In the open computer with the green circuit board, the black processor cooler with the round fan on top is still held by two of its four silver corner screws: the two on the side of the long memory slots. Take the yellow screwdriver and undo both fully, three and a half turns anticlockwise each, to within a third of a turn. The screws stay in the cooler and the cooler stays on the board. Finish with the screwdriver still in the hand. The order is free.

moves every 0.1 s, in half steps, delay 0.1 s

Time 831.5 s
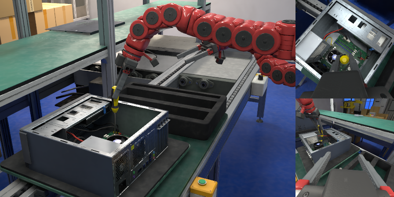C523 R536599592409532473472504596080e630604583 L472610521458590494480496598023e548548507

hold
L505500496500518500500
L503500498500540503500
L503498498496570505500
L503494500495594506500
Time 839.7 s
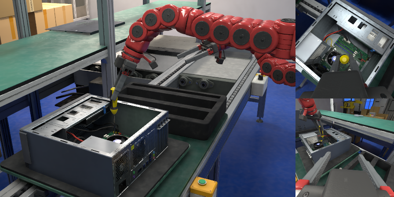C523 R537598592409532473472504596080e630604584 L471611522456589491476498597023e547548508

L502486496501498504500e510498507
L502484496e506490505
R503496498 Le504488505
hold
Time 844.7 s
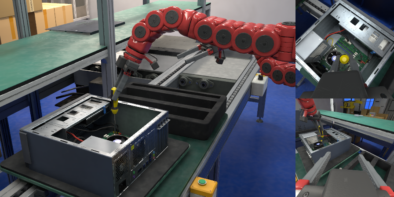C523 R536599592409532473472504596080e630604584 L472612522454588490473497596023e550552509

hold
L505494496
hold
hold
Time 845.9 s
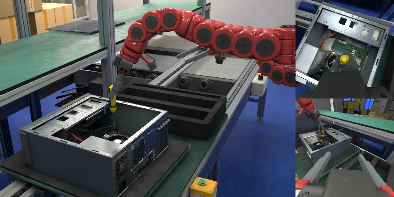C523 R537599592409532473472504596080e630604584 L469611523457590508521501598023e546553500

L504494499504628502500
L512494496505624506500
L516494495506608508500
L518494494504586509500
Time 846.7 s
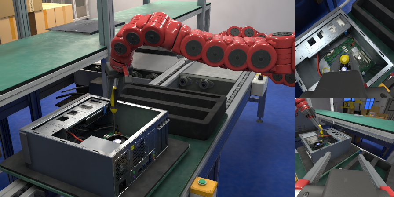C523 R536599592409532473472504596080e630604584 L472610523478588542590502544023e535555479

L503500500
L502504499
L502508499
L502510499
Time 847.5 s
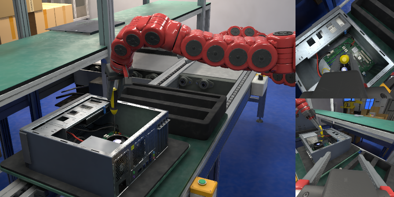C523 R537598592409532473472504596080e630604584 L472611523477588542590503544023e535555479

L490516503497450492500
L488516504497434492500
L490516503497422492500
L493516500498416494500
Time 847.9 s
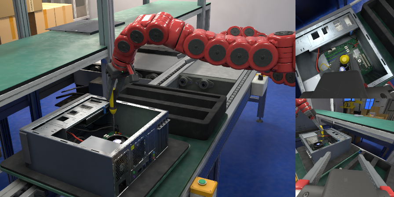C523 R537598592409532473472504596080e630604584 L470612523469589532572500569023e538556486

L494516499499414496500
L498516497500414497500
L501516494500414500500
L505516494501414502500
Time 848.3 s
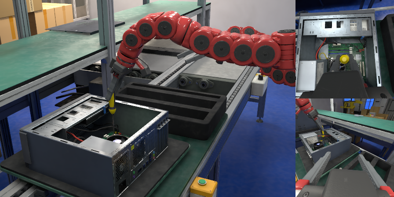C523 R537598592409532473472504596080e630604584 L469612523458590514533500594023e544555497

L509516491502414503500
L513514491504416505500
L513514491505428504500
L513514491505442504500
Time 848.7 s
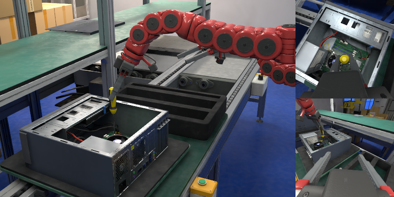C523 R537598592409532473472504596080e630604584 L470612522453588495489500599023e549553507

L509508491504464502500
L505502494
L504494495503494500500
L502488496501498502500
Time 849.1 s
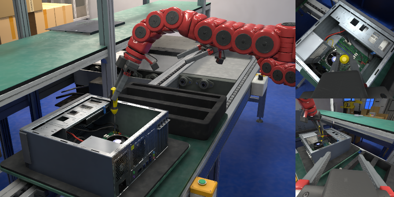C523 R537599592409532473472504596080e630604584 L471612522453587489473498596023e549552509

L503486498
hold
hold
hold
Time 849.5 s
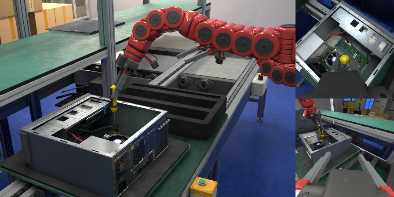C523 R537599592409532473472504596080e630604584 L471610522452587489473497596023e550553509

hold
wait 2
L499498498499518498500
L496498501498542497500
L490498503495574494500
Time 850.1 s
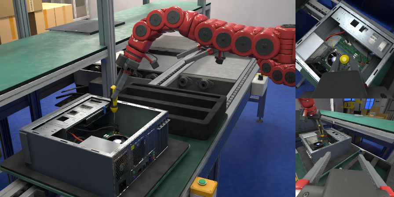C523 R537599592409532473472504596080e630604584 L471610522452587490477498597023e550554508

L488498504495600494500
L489496505498616494500
L495496504500624497500
L504496502504628502500
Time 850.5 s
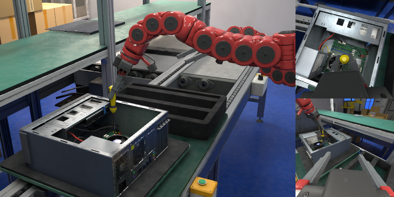C523 R536599592409532473472504596080e630604584 L469611523456589512529501596023e544558495

L514494499505626506500
L518494494506610508500
L518490494505586511500
L512492496505554506500
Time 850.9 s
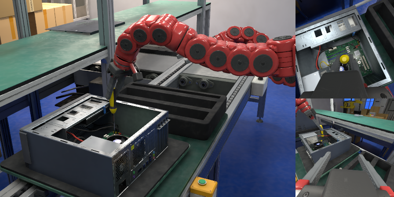C523 R536599592409532473472504596080e630604584 L471611523471588538581501558023e537558480

L508494497504528505500
hold
hold
L502502499
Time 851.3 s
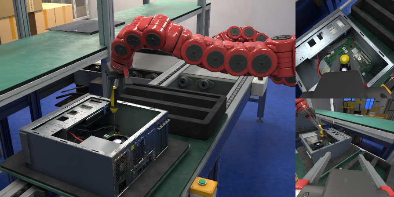C523 R536599592409532473472504596080e630604584 L472610523476587544590503543023e535558477

L502506499
L502510499
L502510499
L502512499
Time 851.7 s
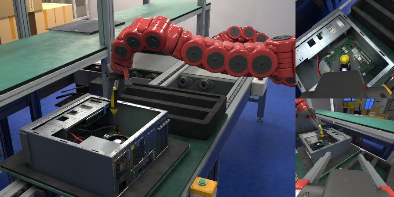C523 R536599592409532473472504596080e630604584 L472612523476587544590503543023e535559477

L502514499500498500500
L497516500499486498500
L493516500498472494500
L490516503497450492500
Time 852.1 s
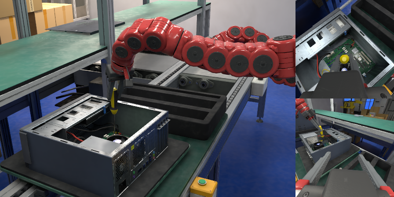C523 R537598592409532473472504596080e630604584 L472612523475586544589503546023e536559478

L487516502496432491500
L490516503497420492500
L491516501498416494500
L494516499498414497500
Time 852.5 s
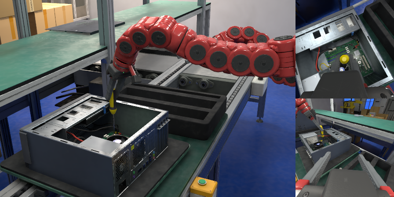C523 R537598592409532473472504596080e630604584 L470612523465588532568500574023e540560487

L496516498499414498500
L499516496500414500500
L504514492501414502500
L509514491502414503500
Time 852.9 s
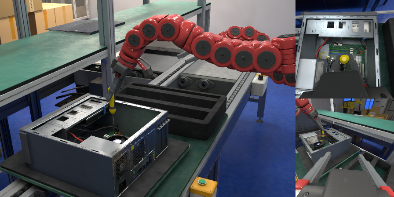C523 R537598592409532473472504596080e630604584 L469612523455588513527500596023e546559499

L513516491504416505500
L516514491504428505500
L516514491505442504500
L510508493504464502500
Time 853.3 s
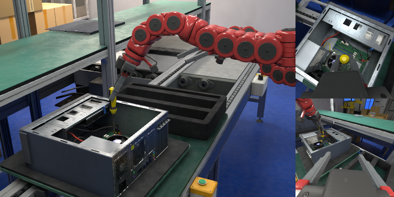C523 R537598592409532473472504596080e630604584 L470612522450586493484499599023e551556508

L506502495503480500500
L504494495
L502488496
L503486498501500502500
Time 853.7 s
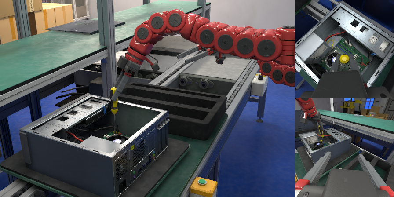C523 R536599592409532473472504596080e630604584 L471612522450586488473498596023e551555510

hold
L506492498
hold
hold
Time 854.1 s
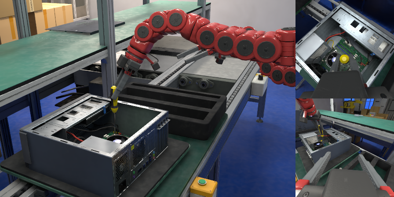C523 R537598592409532473472504596080e630604584 L471610522450586488473497596023e552556510

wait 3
L502496496
hold
hold
L496498498499518498500
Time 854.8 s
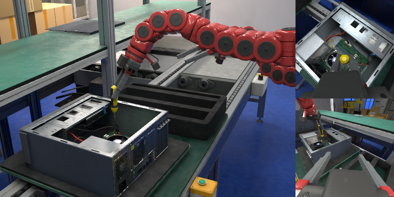C523 R537599592409532473472504596080e630604584 L471610522450586488473497596023e552556510

L492498503496540498500
L488498504495574494500
L488500507495600494500
L488498504496618495500
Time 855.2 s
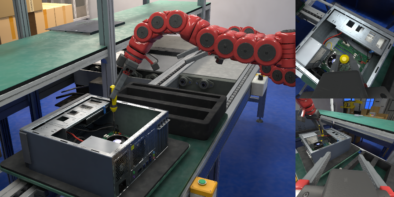C523 R537599592409532473472504596080e630604584 L470610523450587498496500600023e549559503

L495496504500624497500
L504496499502628503500
L516498498504624505500
L518496494506610508500
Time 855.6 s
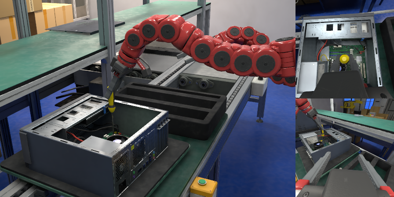C523 R536599592409532473472504596080e630604584 L469610523461588528559501581023e541562485

L519494496506586508500
L515496494505556506500
hold
L504494499
